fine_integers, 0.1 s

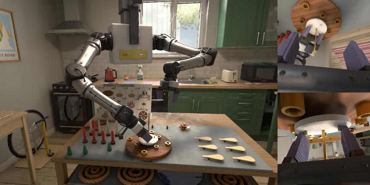R 489 -63 940, 5 67 -74, -100 7 0, 63. L 441 81 1113, 11 -20 -97, 88 47 0, 90. Base. Camera 1216 -350 1360, -92 31 -23, 33 95 -1
48920,-6267,93961,-17222,18434,6596,6347,44139,8113,111332,15087,25189,-1779,9000,0,0,0

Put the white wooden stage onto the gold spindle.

48936,-6286,93968,-17226,18436,6580,7847,44142,8109,111338,15088,25188,-1779,9000,2,0,0
